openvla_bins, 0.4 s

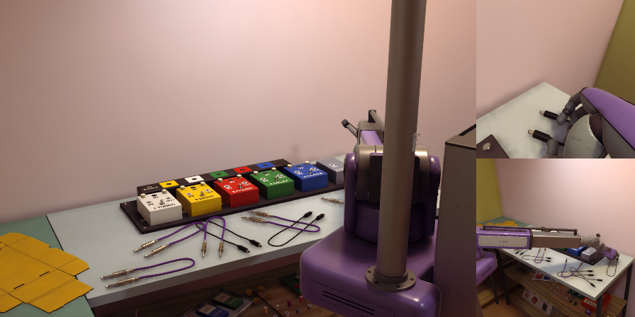R 409 11 2220, -37 69 62, 69 -25 68, 10, tips 17 27 104, 18 68 105, 7 36 87, -9 32 79, -18 32 71. Base. Camera 797, -2 -94 -34

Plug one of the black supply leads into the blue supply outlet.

121 145 142 128 128 128 26 128 128 128 128 128 128 128 128 128 128 128 128 128 128 128 128 128 128
